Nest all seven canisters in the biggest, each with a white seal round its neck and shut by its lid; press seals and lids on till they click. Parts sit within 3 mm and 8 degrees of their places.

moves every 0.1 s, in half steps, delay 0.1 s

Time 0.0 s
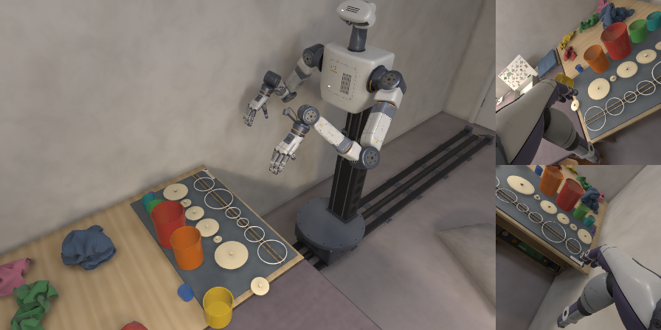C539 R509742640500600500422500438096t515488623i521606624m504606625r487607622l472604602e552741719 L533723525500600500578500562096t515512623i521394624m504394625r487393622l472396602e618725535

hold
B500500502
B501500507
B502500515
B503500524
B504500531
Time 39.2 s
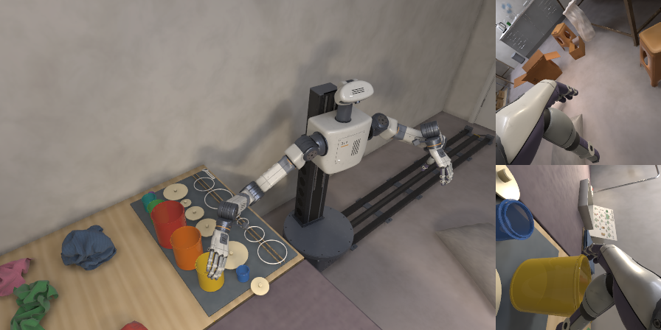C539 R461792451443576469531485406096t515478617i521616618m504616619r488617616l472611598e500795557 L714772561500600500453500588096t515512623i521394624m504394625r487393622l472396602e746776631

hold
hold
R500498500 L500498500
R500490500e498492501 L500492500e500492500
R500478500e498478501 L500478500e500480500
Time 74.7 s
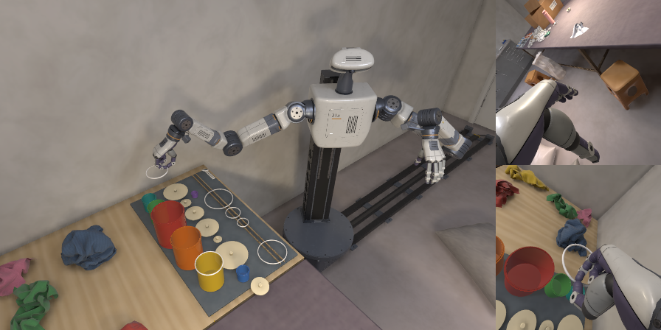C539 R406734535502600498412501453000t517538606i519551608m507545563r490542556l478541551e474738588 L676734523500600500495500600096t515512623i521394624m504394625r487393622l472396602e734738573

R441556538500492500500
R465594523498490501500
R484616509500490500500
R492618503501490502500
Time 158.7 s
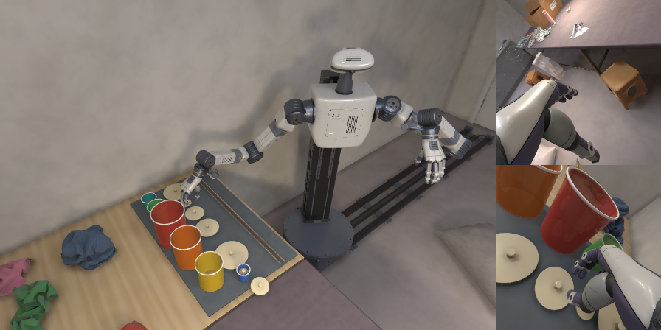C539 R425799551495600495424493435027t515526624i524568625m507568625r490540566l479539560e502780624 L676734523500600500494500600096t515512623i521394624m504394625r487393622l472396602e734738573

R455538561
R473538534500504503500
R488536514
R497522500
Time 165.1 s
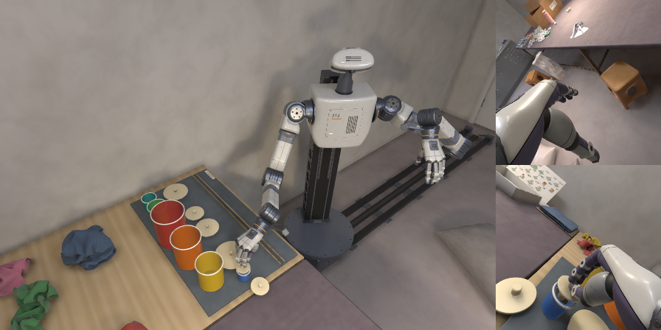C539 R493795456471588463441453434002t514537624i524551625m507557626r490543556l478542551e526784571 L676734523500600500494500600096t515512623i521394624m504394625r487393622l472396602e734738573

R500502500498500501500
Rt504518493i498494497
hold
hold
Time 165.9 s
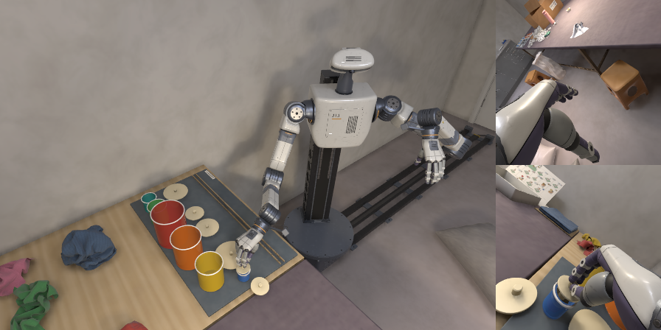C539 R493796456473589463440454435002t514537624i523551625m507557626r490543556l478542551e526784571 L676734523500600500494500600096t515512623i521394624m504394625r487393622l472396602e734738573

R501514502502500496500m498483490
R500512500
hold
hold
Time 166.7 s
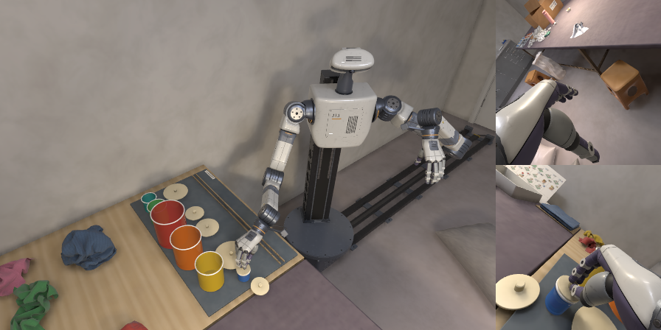C539 R493798456475590463439456434002t514537624i523551625m507557626r490543556l478542551e526784571 L676734523500600500494500600096t515512623i521394624m504394625r487393622l472396602e734738573

Rt499500500i500499500m500499500
Rt500498500i500502500m500502500
Rt500496500i500504500m500504500
Rt501490500i500515500m500511499r500499502l500499501
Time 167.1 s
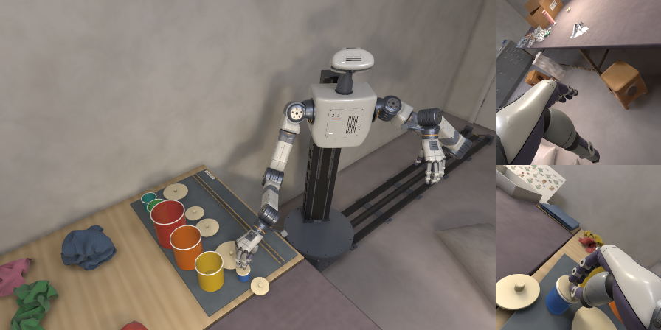C539 R493798456475590463439456434007t514534624i524553625m507559626r490543556l478542551e526784571 L676734523500600500494500600096t515512623i521394624m504394625r487393622l472396602e734738573

Rt501490500i500516500m500510499r500497503l501498505
Rt501494500i500511500m500506499r500498506l500499504
Rt500497501m500501500r500499504l500499503
Rt500498501l501499504
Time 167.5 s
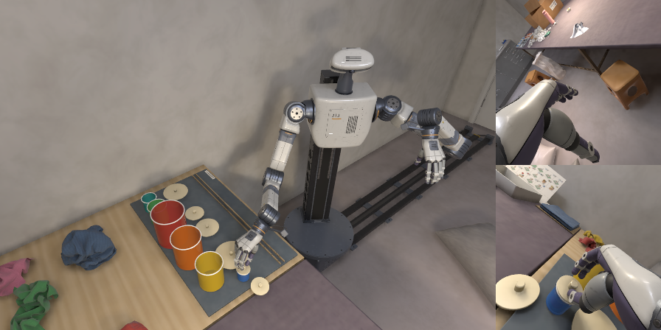C539 R493798456475590463439456434026t515527624i524568625m507568625r490540561l478540555e526784571 L676734523500600500494500600096t515512623i521394624m504394625r487393622l472396602e734738573

Rr500500502l501499504
Rt500497501r500500502
Rr500500502
R500502500502500499500r500500502l500500501
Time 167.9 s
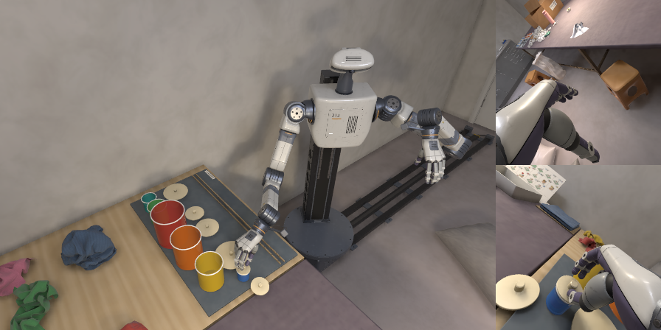C539 R493798456475590463439456434026t515527624i524568625m507568625r490540563l479539559e526784571 L676734523500600500494500600096t515512623i521394624m504394625r487393622l472396602e734738573

R499502498505500497500t500496500r500500502
R499500498511500492500r500500502
R498498497518500487500
R497498495524500485500
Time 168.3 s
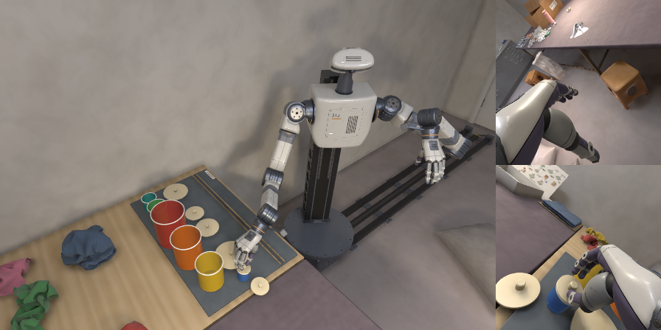C539 R493798456480593470437464431029t515524624i524568625m507568625r490540566l478539560e525782568 L676734523500600500494500600096t515512623i521394624m504394625r487393622l472396602e734738573

R497496492527500483500t500499500
R498494494529500482500t500502500
R499492496527500483500
R498494497522500486500
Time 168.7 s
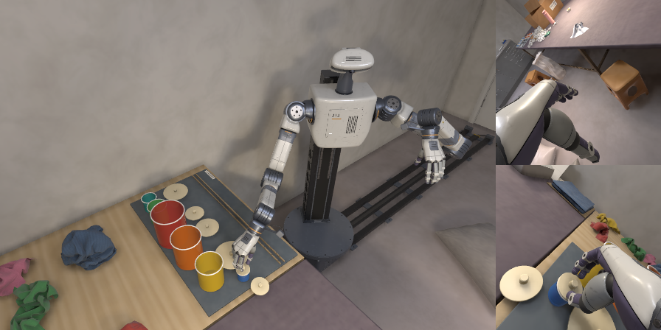C539 R493797456491599489434486427028t515525624i524568625m507568625r490540566l478539560e524775559 L676734523500600500494500600096t515512623i521394624m504394625r487393622l472396602e734738573

R498496497515500490500
R499498498508500494500
hold
R500500500
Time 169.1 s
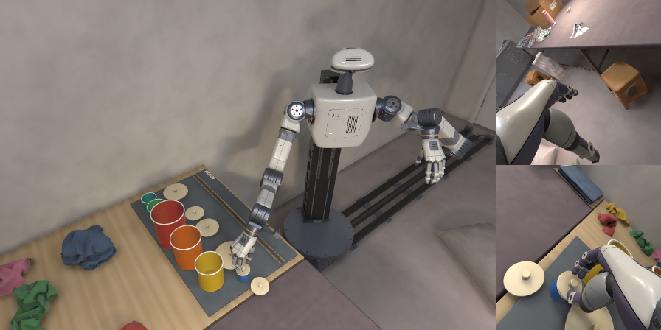C539 R493797456496600496433494426027t515526624i524568625m507568625r490540566l478539560e524772555 L676734523500600500494500600096t515512623i521394624m504394625r487393622l472396602e734738573

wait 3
R499508498502498499500t500505500i500497500m500495500
R496516498
R496514498i500496500m500495500
Rt500504500i500496500m500495500
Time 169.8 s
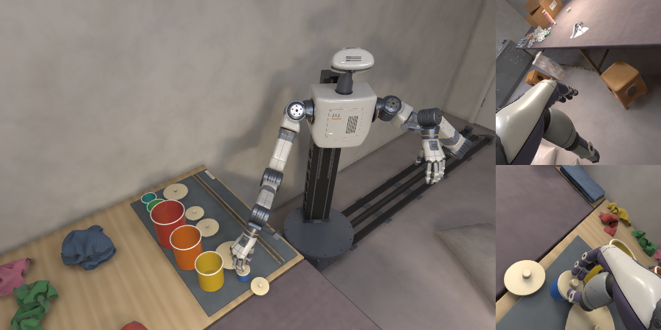C539 R492799455497600496434495425020t515530624i524566625m507564625r490540566l478539560e524772555 L676734523500600500494500600096t515512623i521394624m504394625r487393622l472396602e734738573

Rt500504500i500496500m500495500
Rt500504500i500496500m500495500
Rt500504500i500496500
Rt500499500i500496501m500500499
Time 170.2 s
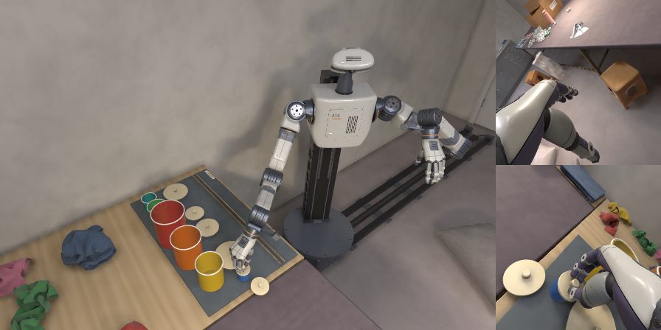C539 R492799455497600496434495425012t515533625i524560625m507559626r490540566l478539560e524772555 L676734523500600500494500600096t515512623i521394624m504394625r487393622l472396602e734738573

Ri500496500
Ri500495500
Ri500494500
Rt500503500i500499500
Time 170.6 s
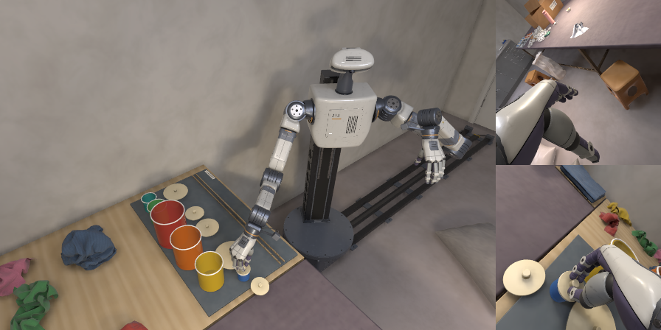C539 R492799455497600496434495425011t515531625i524556626m507560625r490540566l478539560e524772555 L676734523500600500494500600096t515512623i521394624m504394625r487393622l472396602e734738573

Rt500510497i499498498m499497499r500500499l500501499
Rt501513496i499497497m499496498r500500497l501500497
Ri499495497m500495498l501501497
Rt501511497i498493498m500494498r500500497
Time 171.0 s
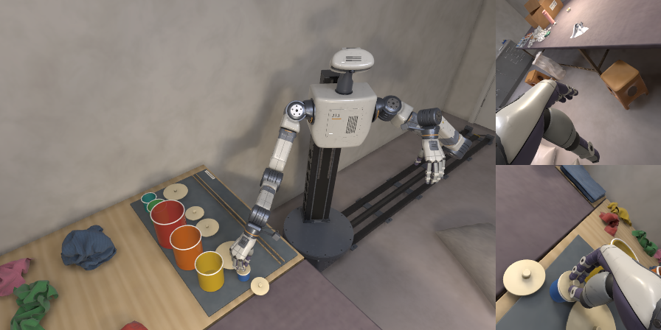C539 R492799455497600496434495425007t515535624i524556625m506559625r490540564l479539558e524772555 L676734523500600500494500600096t515512623i521394624m504394625r487393622l472396602e734738573

Rt501513496i498493498m500493497r500500497l501500498
Rr500500497l500500498
Rm500492497r500500497l500500498
Rr500500497l500500498
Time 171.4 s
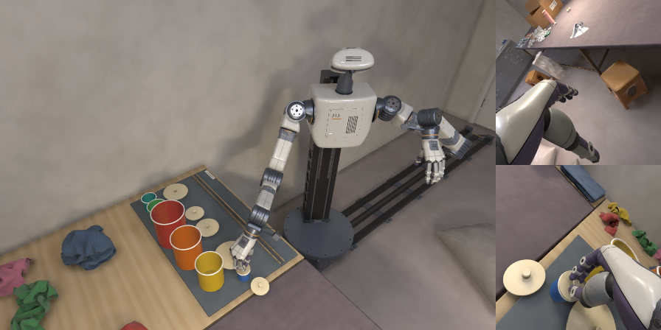C539 R492799455497600496434495425007t515535624i524555625m506559625r490540560l479540555e524772555 L676734523500600500494500600096t515512623i521394624m504394625r487393622l472396602e734738573

R500502500
R500510500r500501498l500501498
R500522500
R500532500t501515495i498493497
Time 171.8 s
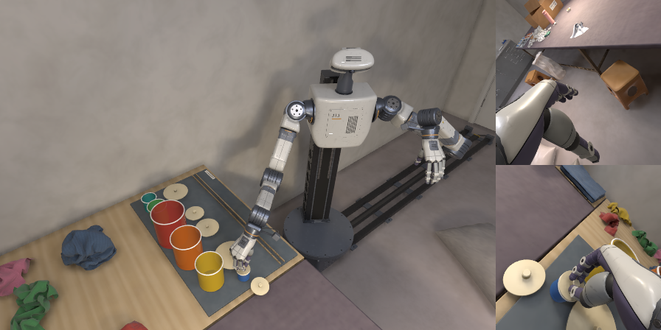C539 R492799455497600496434495425007t515535624i524555625m507558625r490540558l479540552e524772555 L676734523500600500494500600096t515512623i521394624m504394625r487393622l472396602e734738573

R500544500t501517494i498492497m499492496r499501499l500501499
R498554501t502519493i498492497m499491496
R498564501t502521493i498491497r500501499
R498564501t502520493r500502499
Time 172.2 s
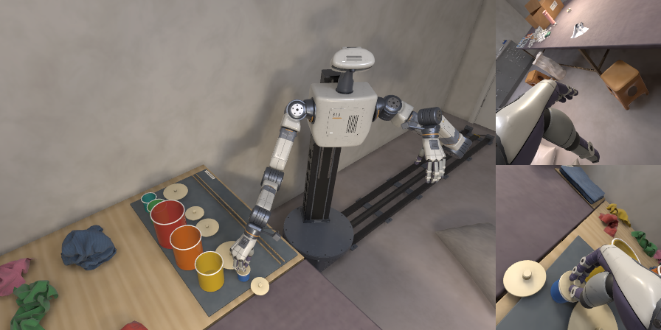C539 R493800455496600494434493425006t515535624i523554625m506558624r490541557l478541551e524772555 L677734524500600499494501600096t515512623i521394624m504394625r487393622l472396602e734738573

hold
hold
R497544500507500500500
R497522502
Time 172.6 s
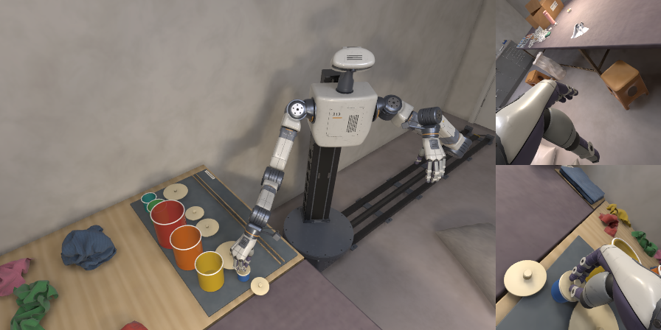C539 R493800455496600494434493425006t515536623i523554625m506559624r490543556l478542551e524772555 L677734524500600499494501600096t515512623i521394624m504394625r487393622l472396602e734738573

R494486509
R490448524503502500500
R481426553500504500500
R473424583500508500500t501513496i499493497m500493497
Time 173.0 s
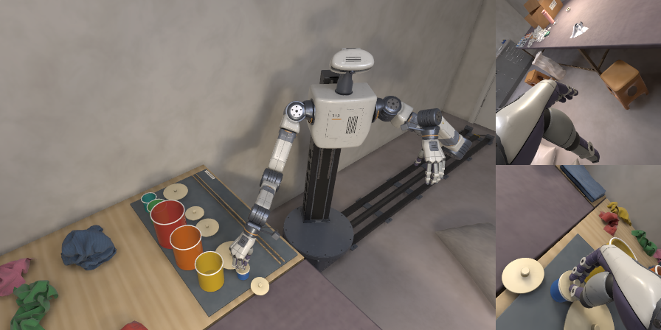C539 R491794458496600497433495426006t515536624i523554625m506559625r490543556l478542551e522773557 L676734522500600500495500600096t515512623i521394624m504394625r487393622l472396602e734738573

R462444598500510500500t502515495m500491497
R454454597500510500500t502518493i498492496m499491496
R448462599502512499500t502520492i497491496m499490495
R443464600502514499500
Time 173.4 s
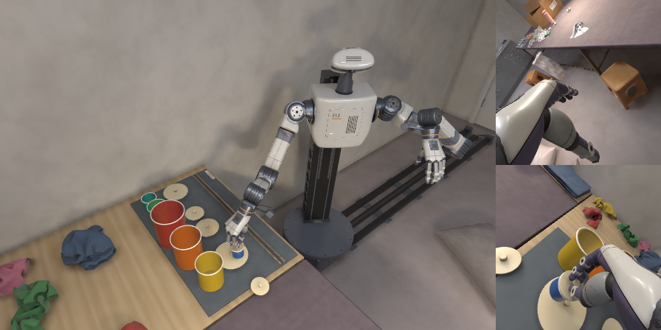C539 R485784475496600496429494430006t515536624i524554625m506559625r490543556l478542551e517777566 L676734523500600500494500600096t515512623i521394624m504394625r487393622l472396602e734738573

R438466599502514499500e461506555
R436466595500514500500m500490496
R432468591501516502500
R428472588503516500500t501516494i499492497m500491496
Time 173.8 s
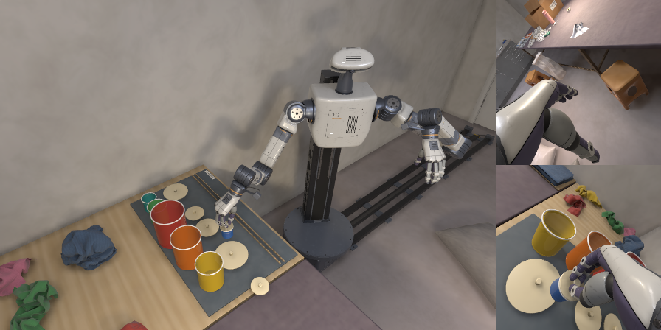C539 R473777495496600496423495437006t515536624i523555625m506559625r490543556l478542551e510779577 L676734523500600500494500600096t515512623i521394624m504394625r487393622l472396602e734738573

R423474585502516499500t501518493i498491496m500490495
R422474583500518500500t501513496i499493498m500492497
R419476580500518500500
R414476576501518502500
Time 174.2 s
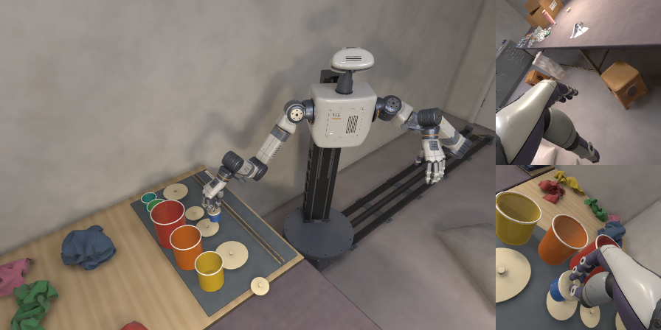C539 R456771515496600497415495448006t515536624i524555625m506559625r490543556l478542551e503778587 L676734523500600500494500600096t515512623i521394624m504394625r487393622l472396602e734738573

R409478572501518502500i498494497
R408480571500518500500t501516494i498493497m499491496
R405482566500516500500t501515494i498494497m499492496
R402484563501516502500t501517494i498493497m500491496
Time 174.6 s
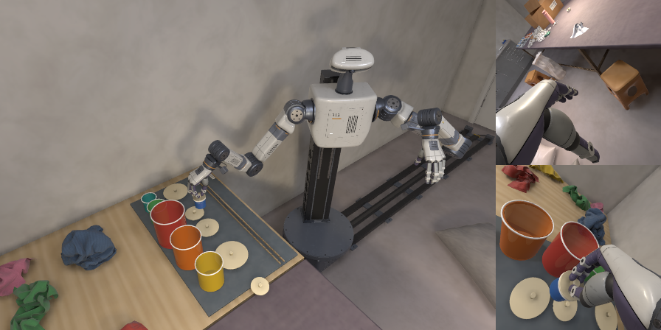C539 R438766530496600497409495459006t515536624i524554625m506559625r490543556l478542551e497774591 L676734523500600500494500600096t515512623i521394624m504394625r487393622l472396602e734738573

R399486558501516502500t501518493i498491496m500490495
R398488556500516500500t501519493m500489495
R394492551500516500500
R392496545501516502500
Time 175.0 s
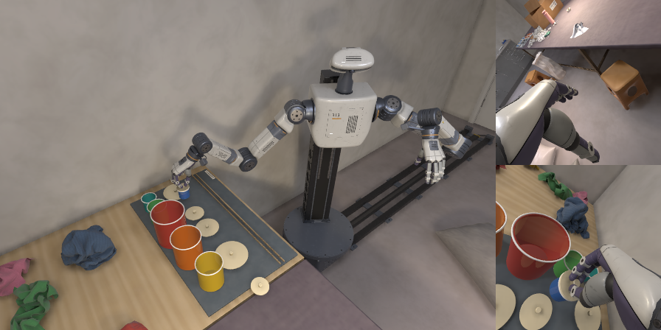C539 R417763542496600498405495469005t516536624i524554625m506559625r490543556l478542551e489767593 L676734523500600500494500600096t515512623i521394624m504394625r487393622l472396602e734738573

R390500539501516502500
R391506536500514503500e457446506
R389516530500512503500
R390526525500510503500
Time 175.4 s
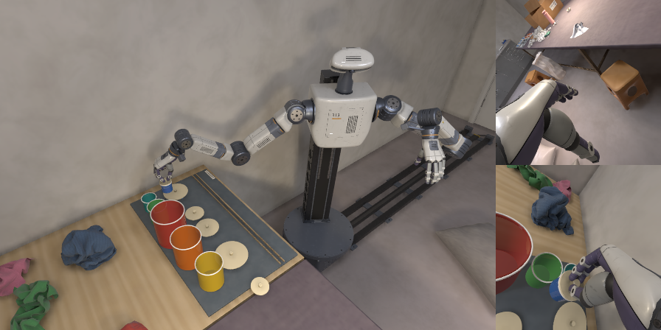C539 R395764551496600499402495479006t516536624i524554625m506559625r490543556l478542551e481756594 L676734523500600500494500600096t515512623i521394624m504394625r487393622l472396602e734738573

R404540517501510502500
R422550512501508502500
R452552505
R477542502500502503500
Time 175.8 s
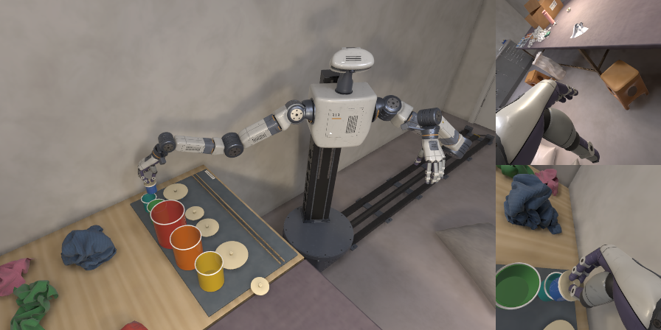C539 R377772554496600500401496484005t516536624i524554625m506559625r490543556l478542551e476745592 L676734523500600500494500600096t515512623i521394624m504394625r487393622l472396602e734738573

R492526499
R499510498t501516494i498494498m499490496
Rt500513495i498495498m499492496
hold
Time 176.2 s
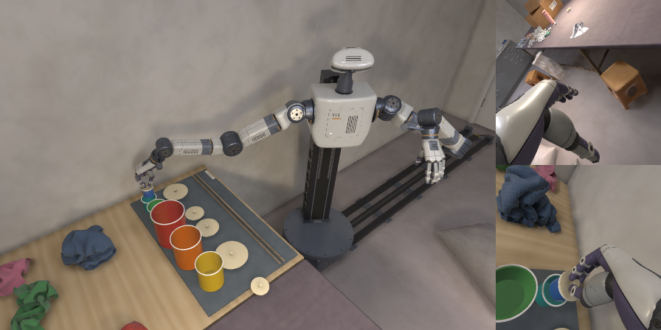C539 R375777554495600499401495485006t516536624i524554625m506559625r490543556l478542551e476745592 L676734523500600500494500600096t515512623i521394624m504394625r487393622l472396602e734738573

hold
R498510497504502502500
R494524495507502503500
R494540495
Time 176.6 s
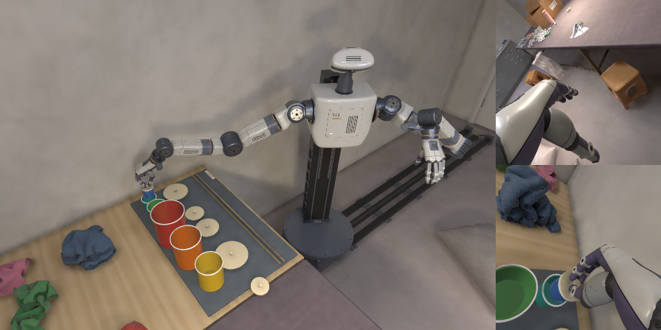C539 R375778554494600501401494486006t515535624i524554625m505559625r490543556l478542551e476745591 L676734523500600500494500600096t515512623i521394624m504394625r487393622l472396602e734738573

R497552495504500502500
R499564498
R500564500
R500552500
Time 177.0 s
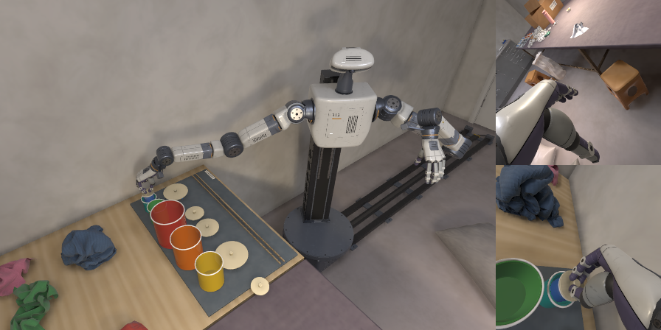C539 R374789554493600504401494486006t515535624i524554625m505559625r490543556l478542551e477746590 L676734523500600500494500600096t515512623i521394624m504394625r487393622l472396602e734738573

R500538500
R500526500
R500520500
R502512499
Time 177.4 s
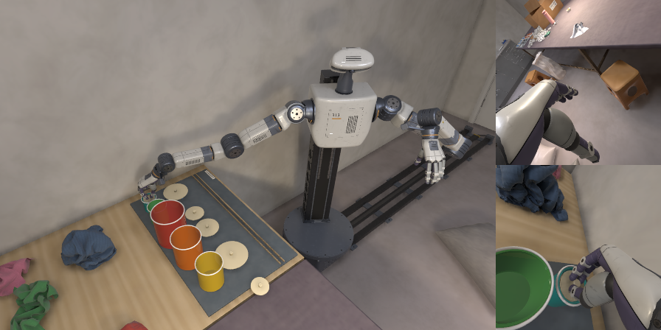C539 R374797554493600504401494486006t515535624i524554625m505559625r490543556l478542551e477747589 L676734523500600500494500600096t515512623i521394624m504394625r487393622l472396602e734738573

hold
hold
hold
Rt500507498i499497499m500496498
Rt500499500i500499500m500499500
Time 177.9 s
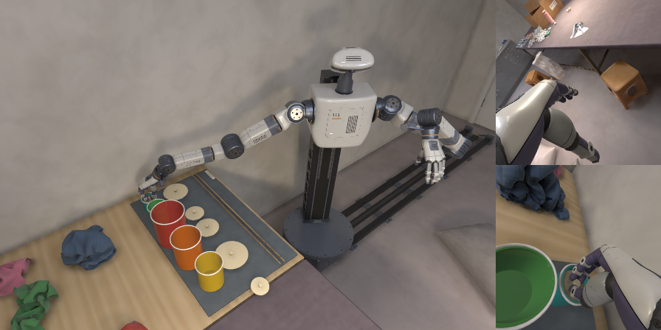C539 R374798554493600504401494486006t515535624i524555625m505559625r490543556l478542551e477747589 L676734523500600500494500600096t515512623i521394624m504394625r487393622l472396602e734738573

Rt500498500i500502500m500502500
Rt500497500i500503500m500503500
hold
Rt500499500
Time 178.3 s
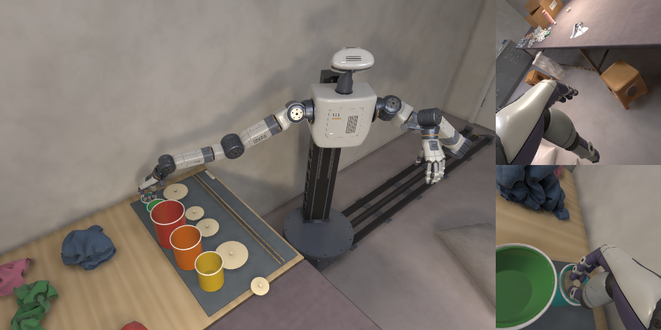C539 R374798554493600504401494486012t515532624i524557625m505561625r490543556l478542551e477747589 L676734523500600500494500600096t515512623i521394624m504394625r487393622l472396602e734738573

R500494500i500504500r500499502l500499501
R500482500i500504500r500497503l500499504
R500480500i500504500m501500500r500499505l500499503
R500488500m501501500r500499503l501499505
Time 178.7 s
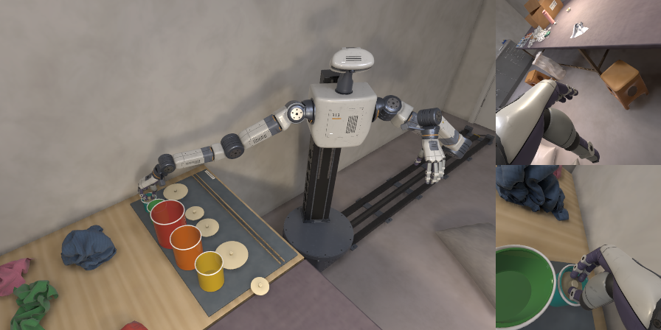C539 R374795554493600504401494486015t515532624i524561625m506562625r490541558l478540554e477747589 L676734523500600500494500600096t515512623i521394624m504394625r487393622l472396602e734738573

Rr500500502l500500503
Rt500499500r500500502l500500503
Rr500500502
R500498500t500494500i500505500m500505500r500500502
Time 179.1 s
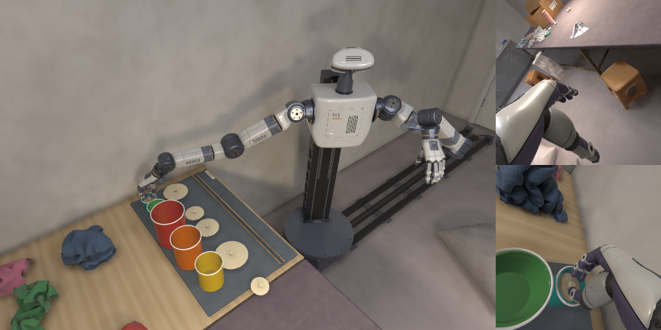C539 R374795554493600504401494486017t515531624i524563625m506563625r490541562l478540558e477747589 L676734523500600500494500600096t515512623i521394624m504394625r487393622l472396602e734738573

R506484498r500500502l501500501
R518466497r500500502
R544456493500496500500r500500502
R572454488500494500500l500499501
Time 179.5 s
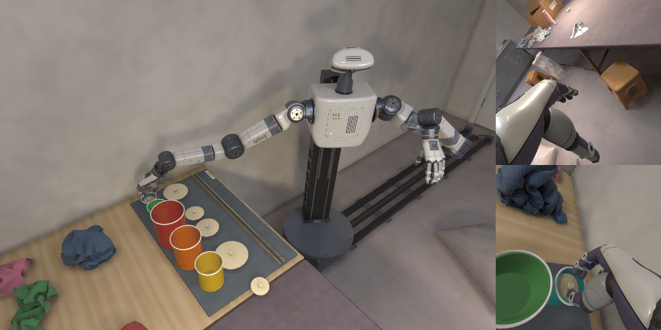C539 R376790553493600504401493486027t515526624i524567625m506568625r490541565l479540559e479752592 L676734523500600500494500600096t515512623i521394624m504394625r487393622l472396602e734738573

R595460481502492499500r500499501
R605466474503492500500
R610476468503490500500
R614480463503488500500
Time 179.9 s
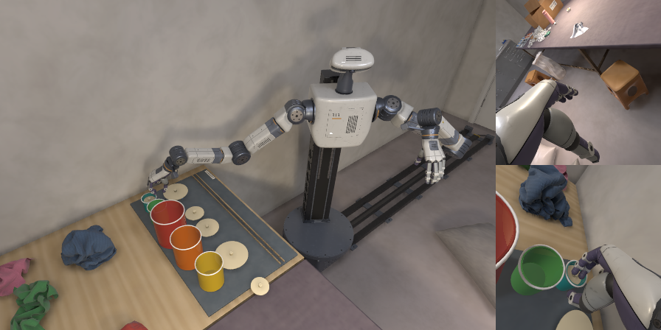C539 R395782549491600504402492480027t515526624i524568625m506568625r490540566l478539560e488767596 L676734523500600500494500600096t515512623i521394624m504394625r487393622l472396602e734738573

R610484458502488499500
R609486454502488499500
R607492450503486500500
R609494446503486500500e530528498
